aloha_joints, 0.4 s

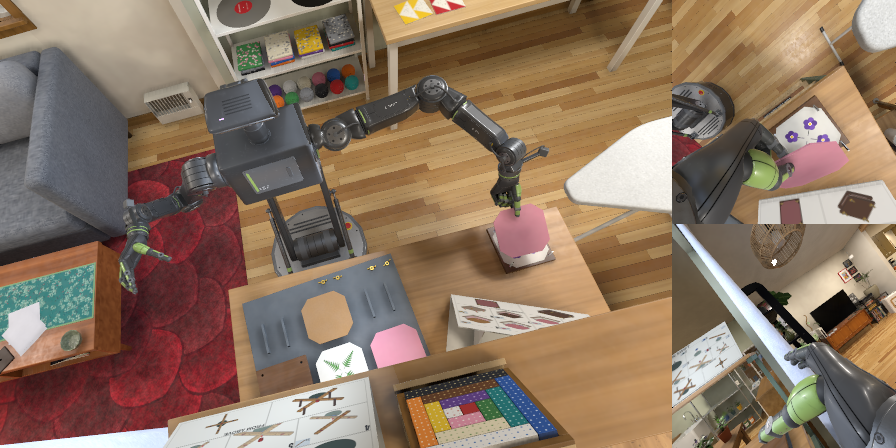R joints -24 26 72 142 86 -49 57, 314 -397 1212, 79 61 -8, 60 -73 32, 96, tips 15 -12 123, 21 106 124, 4 106 125, -13 107 122, -28 104 102. L joints 55 99 -66 71 -70 62 -32, 380 703 1000, 86 -1 -50, 50 -1 86, 0, tips 16 -40 124, 17 -52 124, 7 -45 62, -10 -43 56, -22 -42 51. Torso joints 444. Base. Camera 806 167 2226, -42 -2 -91, 25 96 -14
[0.954, 1.734, -1.147, 1.241, -1.214, 1.081, -0.558, 0.00, 0.016, -0.040, 0.124, 0.017, -0.052, 0.124, 0.007, -0.045, 0.062, -0.010, -0.043, 0.056, -0.022, -0.042, 0.051, -0.413, 0.457, 1.257, 2.485, 1.503, -0.857, 0.993, 1.00, 0.015, -0.012, 0.123, 0.021, 0.106, 0.124, 0.004, 0.106, 0.125, -0.013, 0.107, 0.122, -0.028, 0.104, 0.102, 0.444, 0.000, 0.000, 0.000]

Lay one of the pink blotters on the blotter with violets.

[0.924, 1.638, -1.175, 1.091, -1.185, 1.034, -0.624, 0.00, 0.020, -0.056, 0.118, 0.019, -0.042, 0.120, 0.007, -0.045, 0.062, -0.010, -0.043, 0.056, -0.021, -0.042, 0.051, -0.413, 0.456, 1.258, 2.484, 1.506, -0.857, 0.991, 1.00, 0.015, -0.012, 0.123, 0.021, 0.106, 0.124, 0.004, 0.106, 0.125, -0.013, 0.107, 0.122, -0.028, 0.104, 0.102, 0.444, 0.000, 0.000, 0.000]
